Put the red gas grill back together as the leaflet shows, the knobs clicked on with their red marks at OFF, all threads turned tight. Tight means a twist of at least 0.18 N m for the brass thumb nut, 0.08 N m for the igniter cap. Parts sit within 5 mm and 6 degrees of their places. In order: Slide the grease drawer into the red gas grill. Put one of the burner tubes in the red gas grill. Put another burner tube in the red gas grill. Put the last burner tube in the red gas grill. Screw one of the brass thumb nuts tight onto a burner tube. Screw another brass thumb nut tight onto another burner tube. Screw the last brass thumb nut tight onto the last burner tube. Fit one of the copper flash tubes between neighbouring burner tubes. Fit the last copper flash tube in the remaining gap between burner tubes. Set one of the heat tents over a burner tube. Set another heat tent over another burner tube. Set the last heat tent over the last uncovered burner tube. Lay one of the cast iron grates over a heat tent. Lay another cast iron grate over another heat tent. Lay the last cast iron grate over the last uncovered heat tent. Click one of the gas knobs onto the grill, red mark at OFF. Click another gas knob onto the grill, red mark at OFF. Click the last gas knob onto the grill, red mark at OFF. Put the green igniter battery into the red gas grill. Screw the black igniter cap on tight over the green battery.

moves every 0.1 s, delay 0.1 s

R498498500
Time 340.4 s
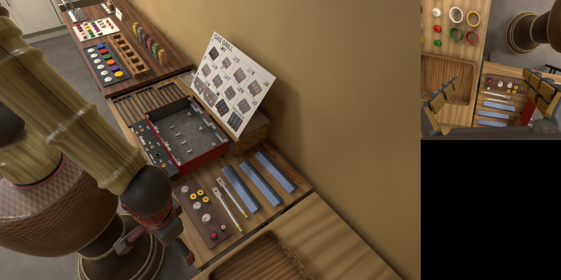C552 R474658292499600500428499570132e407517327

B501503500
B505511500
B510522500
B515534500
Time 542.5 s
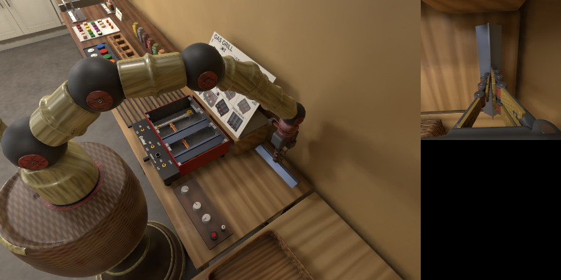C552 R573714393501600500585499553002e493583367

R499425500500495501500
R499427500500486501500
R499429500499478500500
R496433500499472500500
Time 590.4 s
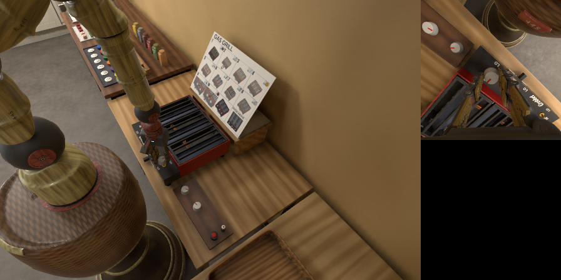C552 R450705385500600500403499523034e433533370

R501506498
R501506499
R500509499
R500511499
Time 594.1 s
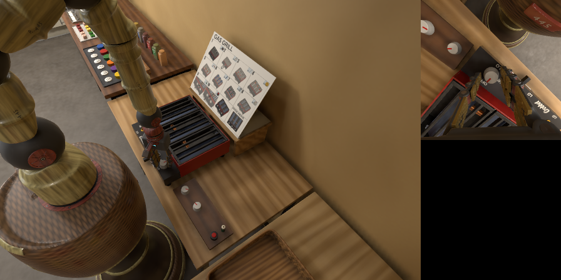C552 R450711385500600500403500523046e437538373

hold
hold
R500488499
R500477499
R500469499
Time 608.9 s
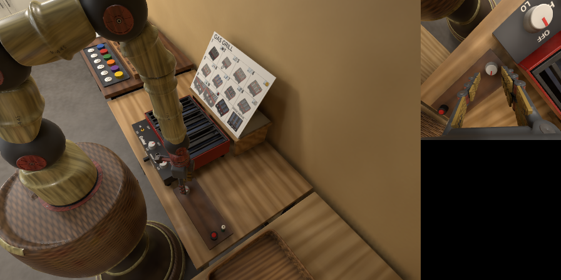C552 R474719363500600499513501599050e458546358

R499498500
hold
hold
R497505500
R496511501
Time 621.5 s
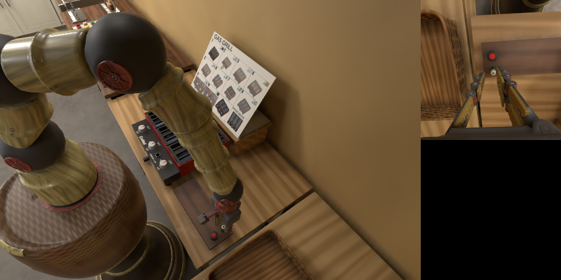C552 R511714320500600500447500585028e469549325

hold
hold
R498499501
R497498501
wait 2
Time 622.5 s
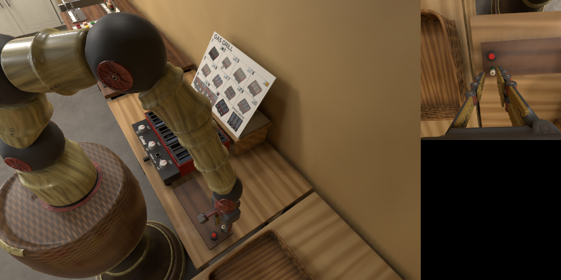C552 R511715321500600500447500585028e470549326

R499505502
R499508500
R499510499
R499511500
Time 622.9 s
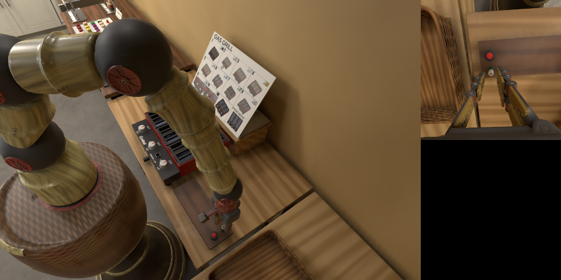C552 R511718322500600500448500585028e471551326

R498508500
R498505500
R499502500500500499472
hold
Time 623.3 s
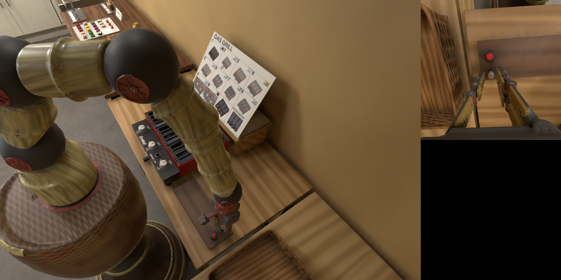C552 R511722322500600500448500585028e473554326

hold
hold
hold
hold
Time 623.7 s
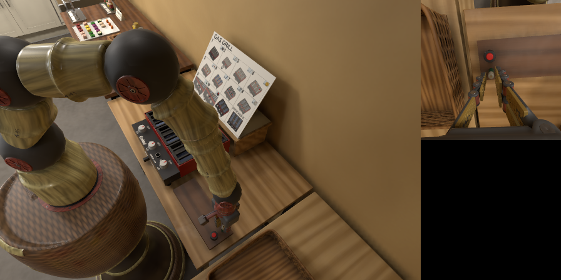C552 R512722322500600500448500585016e474555326

hold
hold
hold
hold
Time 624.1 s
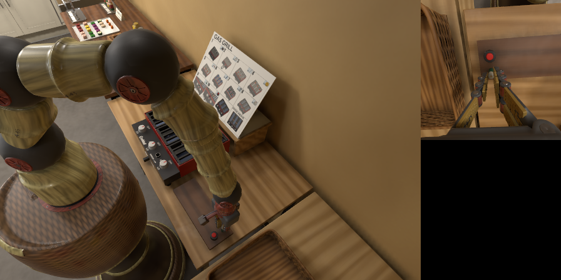C552 R512722322500600500448500585012e474555326

hold
hold
R498488500
R497477501
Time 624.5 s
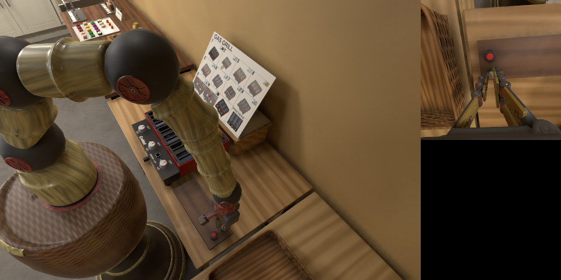C552 R511722322500600500448500585011e474555326

R493461507
R485452514
R475449526
R465455538
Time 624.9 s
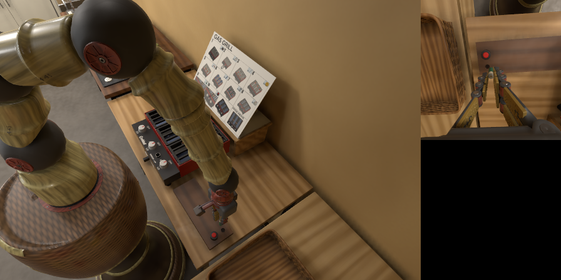C552 R508707326501600500448501585011e465544328

R457466547
R453474552
R450482555
R449487556
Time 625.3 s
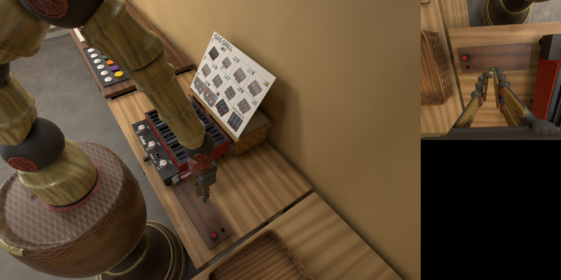C552 R491694344501600499448502585011e449530339

R448492556
R448495556502500501500
R448497556
R448498556
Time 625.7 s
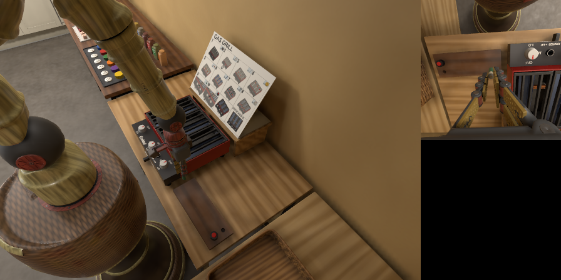C552 R471691366501600499448502585011e436525350

R448498556
R449500554
R455502547
R463504539
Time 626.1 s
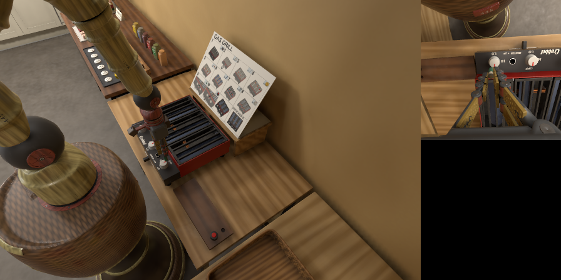C552 R452691387502600498448502585011e425524361

R475506527502500502500
R484508516
R493506507
hold
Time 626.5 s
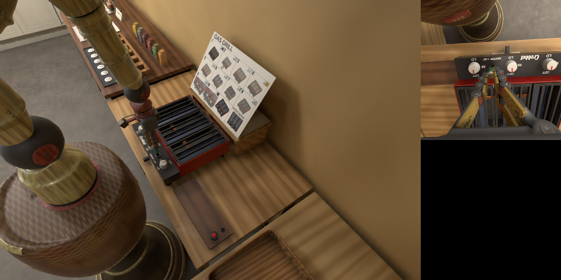C552 R442694397501600499448501585011e421526369

hold
R499498498
hold
hold
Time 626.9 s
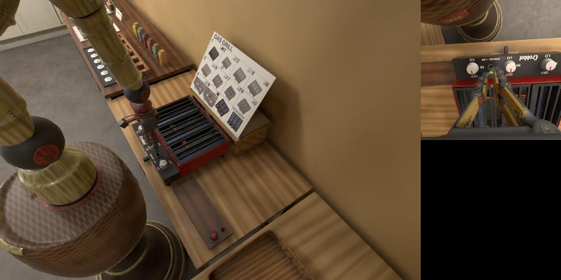C552 R442694397500600500448500585011e422526370

hold
R501499498
hold
hold
hold
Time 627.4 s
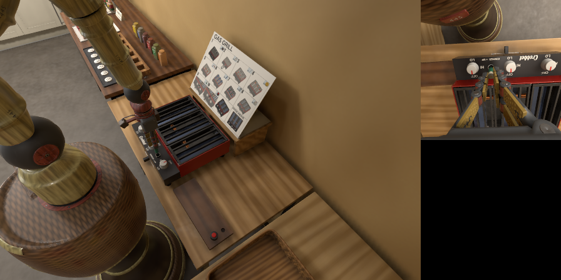C552 R442694397500600500448500585011e422526370

R501501499500499500500
R501504500
R501507500
R500506499
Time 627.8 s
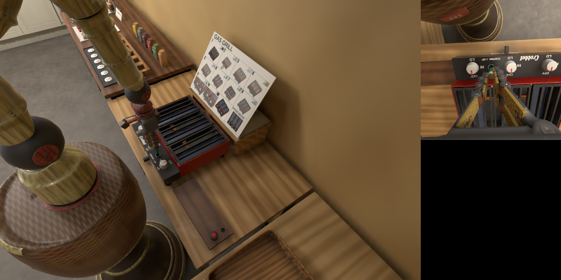C552 R443696398500600500447500585011e422527371

R500505499
R500503499
hold
R500500499
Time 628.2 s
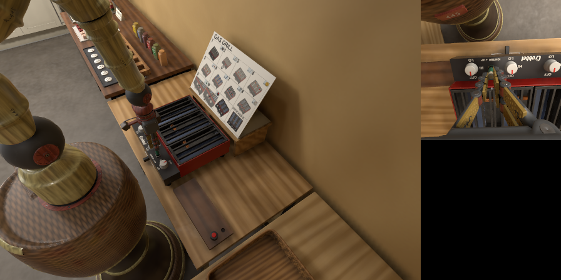C552 R443698398500600500447500585011e424529373

hold
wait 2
R500509498
R500518498
R500523498
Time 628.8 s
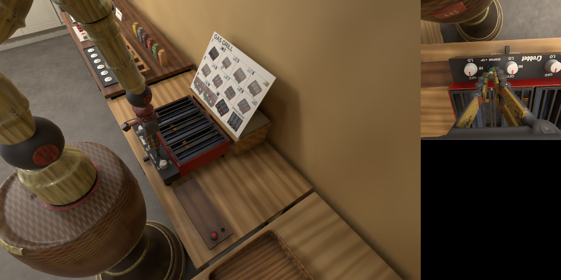C552 R443701398500600500447500585011e425530374

R501519500
R500514499
R500510498
R500506498
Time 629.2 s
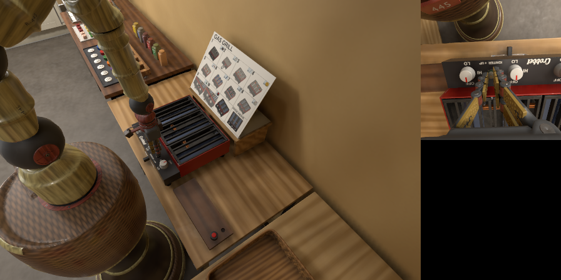C552 R443709398500600500447500585011e429537380

R500504499
R500501499
hold
hold
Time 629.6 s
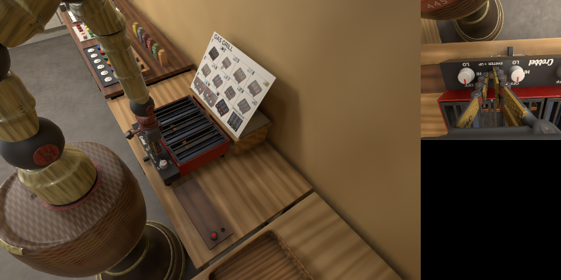C552 R443710398500600500447500585011e430539381

R500499499501500500510
hold
hold
hold
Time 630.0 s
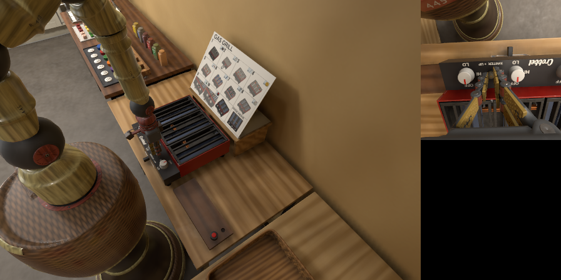C552 R443711398500600500447500585014e430539381

R500498498
hold
hold
hold
R500489498
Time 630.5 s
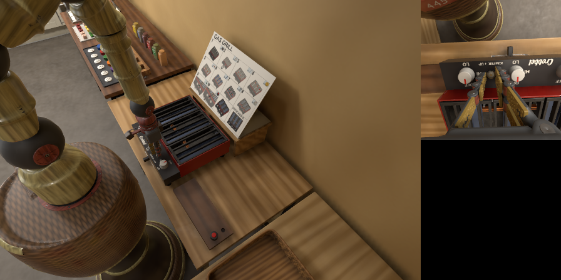C552 R443710398500600501447500585021e430539381

R501479497500499500500
R505472492500497500500
R510474484500494500521
R521483470500490500500
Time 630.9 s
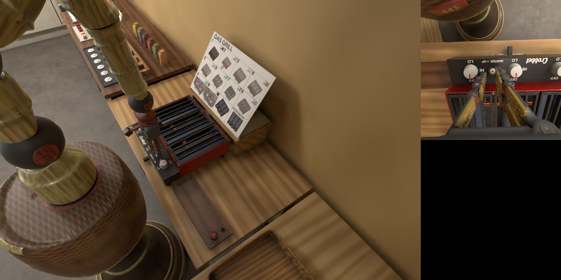C552 R444703396500600501445500583021e428533376

R531493457499486500500
R539502445499481500500
R543507440499477499500
R544510437499475499500
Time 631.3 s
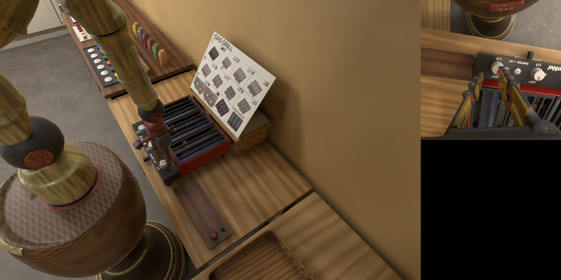C552 R456701379499600501428499570040e433530364

R544511436499473499500
R543512436498472499500
R543512436498472499500e530516462
R543513437498472499500
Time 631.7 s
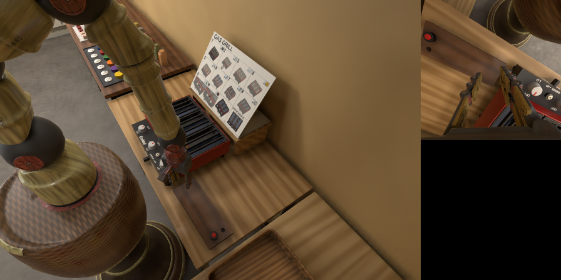C552 R474705355499600501408499539042e447534349

R543513437498473499500
R543512437498474498500
R541513440498476498500
R535514447498481499500
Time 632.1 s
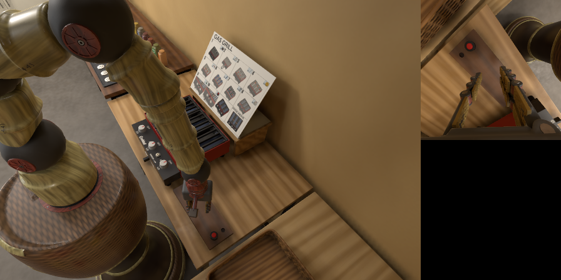C552 R492711331499600502400499504042e458541333

R528515457498485499500
R519515472499490499500
R510514485499494499500
R503509495
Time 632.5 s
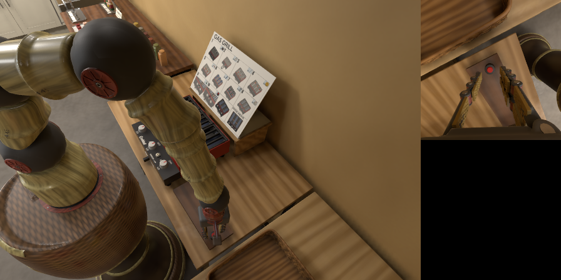C552 R502717316499600502401499485042e466549322

R500503499
hold
hold
hold
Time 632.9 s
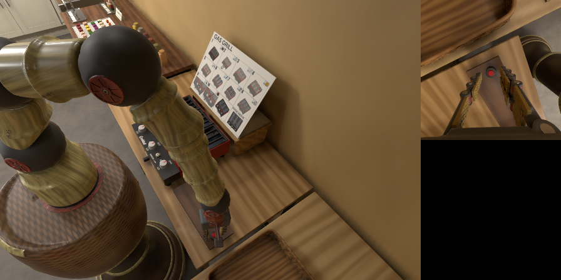C552 R503719316500600501401500484042e468551321

hold
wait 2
R498498501
hold
hold
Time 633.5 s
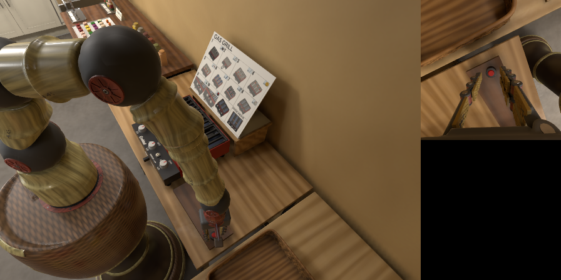C552 R503719316500600500401500484042e468551321

hold
R499502501500492500500
R498504503500486500500
R498506503500488500500
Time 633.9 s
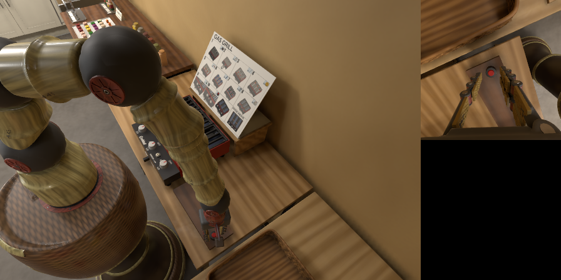C552 R503720316500600500403500478042e468551322

R499506501
R499510500
R499514500
R498514500
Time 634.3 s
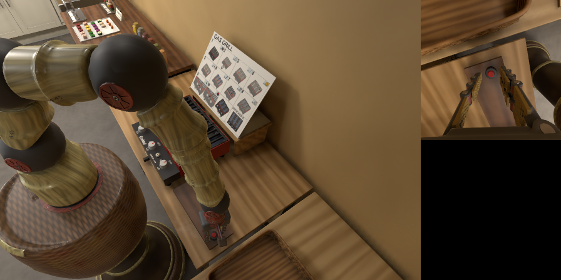C552 R503724317500600500404500471042e470554322

R498511500
R499506500
R498504500500500500476
hold
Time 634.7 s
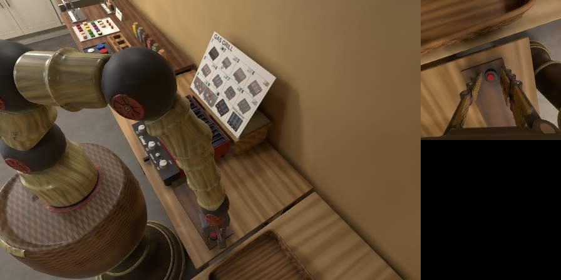C552 R503728317500600500404500471042e472559321

hold
hold
hold
hold
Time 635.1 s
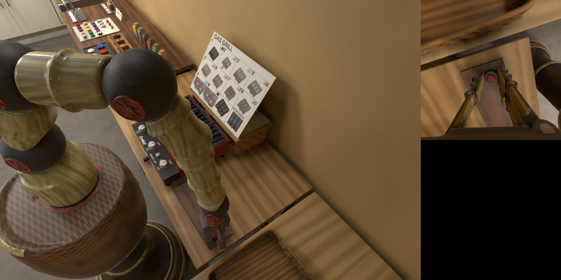C552 R502729316499600500404500471029e473559321

hold
hold
hold
hold
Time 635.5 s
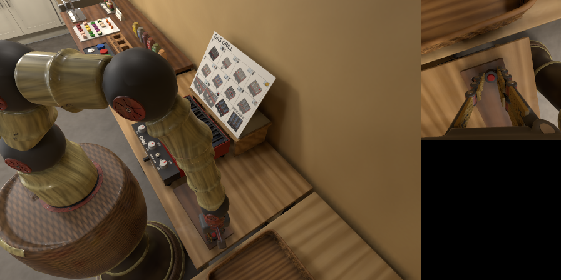C552 R503729317499600500404500471028e473559321

hold
hold
R499489501500498499500
R497480503500496499500
R491471511500492500500
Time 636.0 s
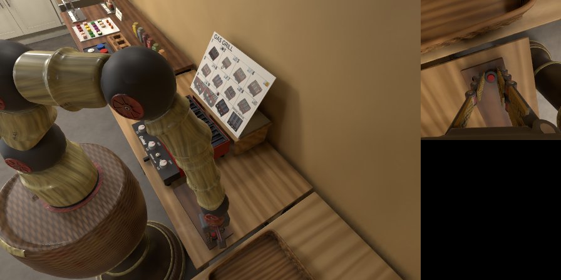C552 R503727317500600500405500469028e472559321

R481469523500489501500
R472468538500483500500
R464470549500479500500
R459473555500475500500
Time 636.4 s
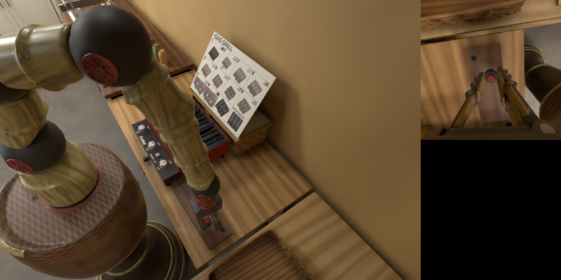C552 R495715327500600500412500452028e464547328

R458475557500473501500
R458478557501471501500
R457480558501471501500
R457481558501470501500
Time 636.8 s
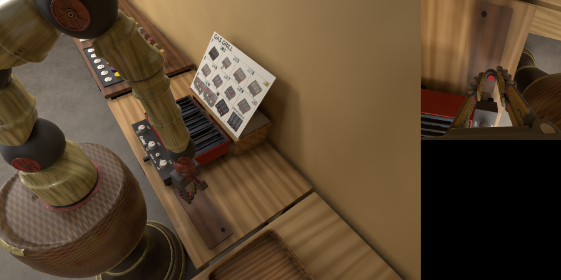C552 R478706349501600499436500424028e451537343

R456482559501470501500
R456484559502471501500
R456487560502472501500
R457491559501474502500
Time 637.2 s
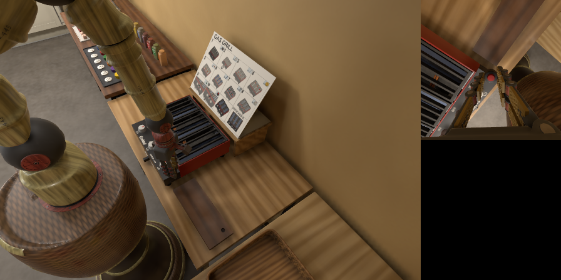C552 R461699372501600499470499404028e437530357

R458497557501476502500
R464505549502481502500
R472513538502485501500
R482518523501490501500
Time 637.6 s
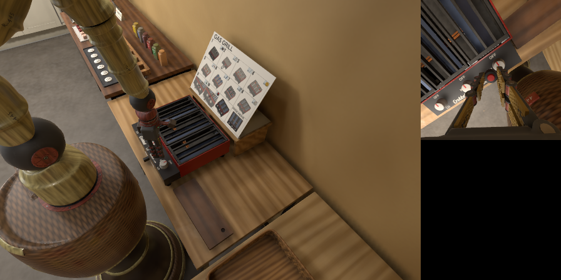C552 R446699393501600499500499400028e426529369

R491519512501493501500
R496513504
hold
R500499499
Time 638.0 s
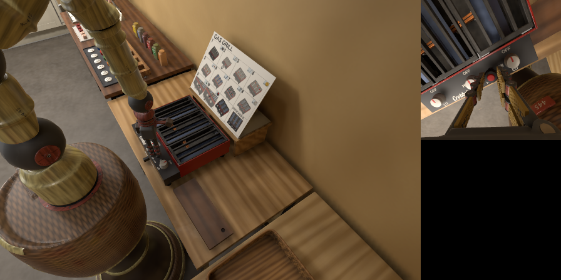C552 R442706398500600499509499400028e427535378

hold
hold
hold
hold
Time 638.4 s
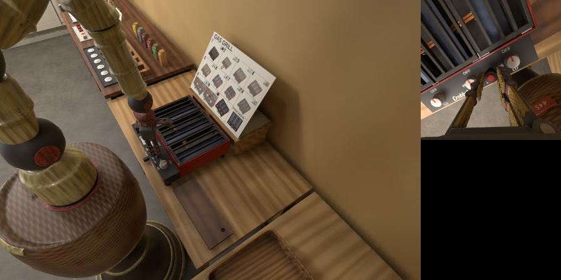C552 R442706398500600500509500400028e427535378

R501499498
hold
R501498498
hold
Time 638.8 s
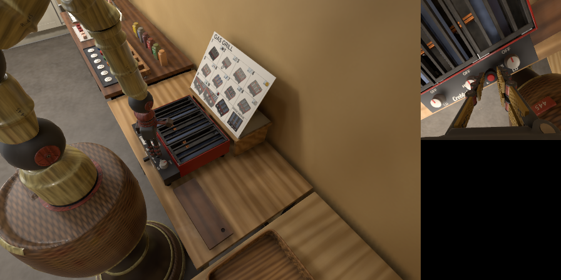C552 R442706398500600500509500400028e427535378

hold
hold
R500502499
R499505499
R499509498
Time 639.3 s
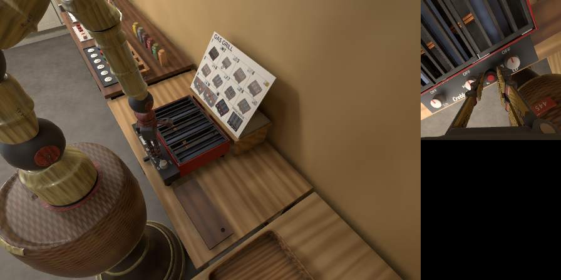C552 R442707398500600500509500400028e428535378

R500510498
R500508498
R501504499
R500501499
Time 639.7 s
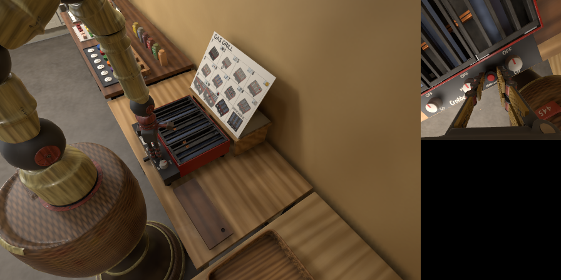C552 R442710398500600500509500400028e430539381

hold
hold
R500501499501525500500
R500501499501549500500
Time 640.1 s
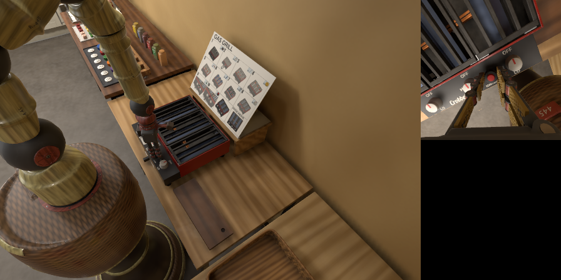C552 R442710398500600500507500400028e430539381

R500500499500564500500
R500500499500565500500
R500500499501565500500
R499500499501565500500
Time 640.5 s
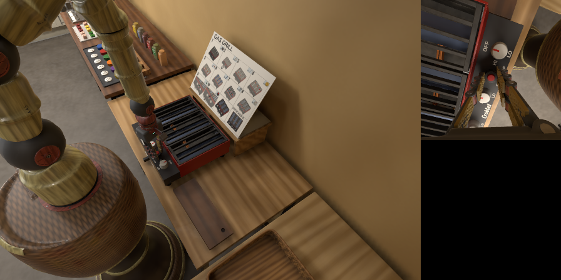C552 R442710398500600500430500429028e432538383

R499500499500565500500
R499500499500565500500
R499500499500565501500
R499500499501565500500
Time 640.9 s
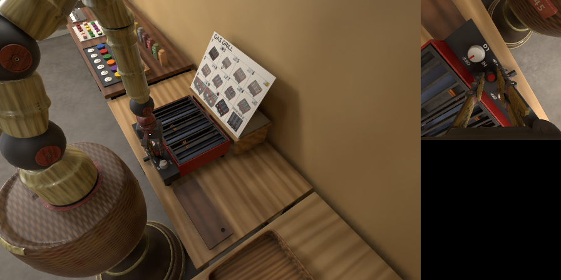C552 R442710398500600500400500509028e436537389

R499500499501566500500e501503501
R499500500501562501510e502502501
R499500500501541501504e502502500
Re501502500
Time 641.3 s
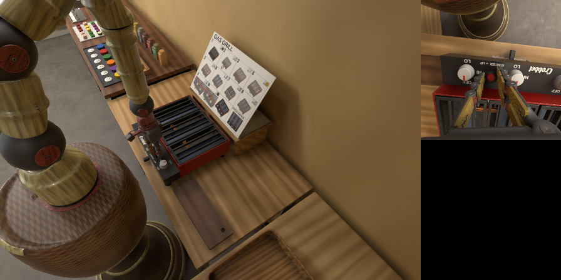C552 R442710398500600500442500581028e435537389

R495501500
R490501498
R484500491
R482499486
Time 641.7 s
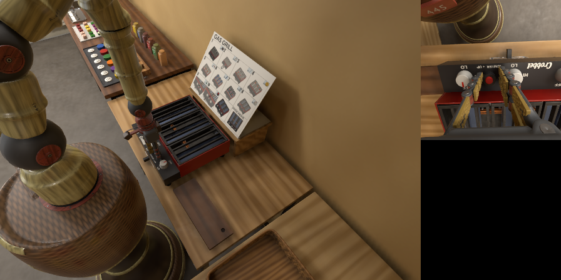C552 R440711397500600500447500585036e433538388

R487499487
R498499491e502500495
R512499500
R520499508
